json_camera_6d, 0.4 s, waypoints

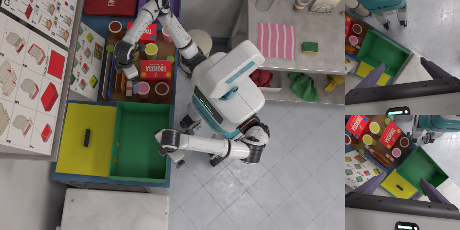R -198 -165 1460, -5 31 95, 50 83 -24, 128. L -15 159 1353, -3 29 96, 60 77 -21, 128. Base. Camera 1836, 3 -29 -96
{"right": {"position": [-0.198, -0.165, 1.460], "rotation": [0.865, -0.461, 0.196, 0.498, 0.833, -0.241], "gripper": 0.128}, "left": {"position": [-0.015, 0.159, 1.353], "rotation": [0.800, -0.567, 0.195, 0.599, 0.771, -0.214], "gripper": 0.128}, "base": [0.000, 0.000, 0.000]}

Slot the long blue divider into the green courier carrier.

{"right": {"position": [-0.244, -0.242, 1.479], "rotation": [0.989, -0.044, 0.142, 0.089, 0.941, -0.327], "gripper": 0.128}, "left": {"position": [-0.015, 0.159, 1.353], "rotation": [0.800, -0.567, 0.195, 0.599, 0.771, -0.215], "gripper": 0.128}, "base": [0.000, 0.000, 0.000]}
